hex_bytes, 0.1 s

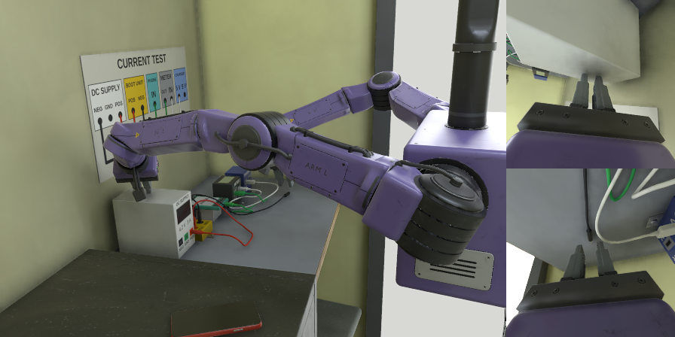R 86 458 1357, 19 89 41, -91 0 41, 24. L -289 349 1038, -8 72 69, -100 -2 -10, 13. Base. Camera 512, -1 29 96, 100 5 0

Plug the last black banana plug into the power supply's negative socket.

800800800800800800BDA800800800800800800DB1800800800
